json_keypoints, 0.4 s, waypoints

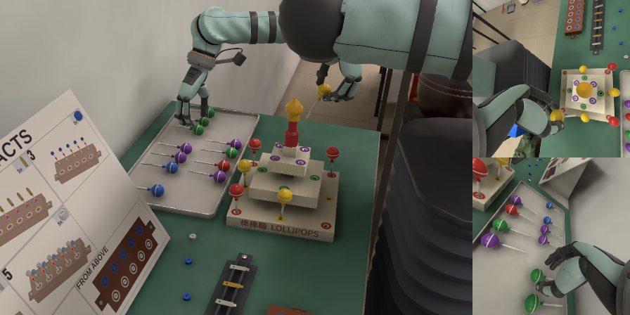R 567 -302 849, -11 -13 -99, 61 77 -17, 32, tips 13 17 104, 21 61 106, 6 62 106. L 305 -114 1023, 35 -43 -83, 57 -61 55, 18, tips 12 -23 104, 20 -54 105, 5 -54 105. Base. Camera 403 713 1398, 6 -84 -54, -100 -8 2
{"right": {"points": [579.5, -286.5, 967.3, 550.8, -322.5, 853.5, 582.4, -282.4, 844.6], "thumb": [12.8, 17.2, 104.4], "index": [20.5, 61.3, 105.5], "middle": [5.8, 61.8, 105.7]}, "left": {"points": [263.0, -63.1, 1123.2, 315.7, -125.9, 1033.6, 294.3, -102.9, 1012.8], "thumb": [12.4, -23.5, 104.3], "index": [20.4, -53.5, 105.2], "middle": [4.8, -54.0, 104.8]}, "base": [0.0, 0.0, 0.000]}

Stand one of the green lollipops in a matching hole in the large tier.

{"right": {"points": [579.6, -286.5, 967.3, 550.8, -322.6, 853.5, 582.6, -282.2, 844.6], "thumb": [12.9, 16.9, 104.4], "index": [20.5, 61.4, 105.5], "middle": [5.8, 61.9, 105.7]}, "left": {"points": [265.7, -29.2, 1115.2, 288.9, -83.9, 1010.4, 279.2, -65.5, 1001.0], "thumb": [13.6, -37.2, 100.4], "index": [19.3, -47.2, 103.5], "middle": [4.6, -48.5, 102.9]}, "base": [0.1, 0.0, 0.000]}
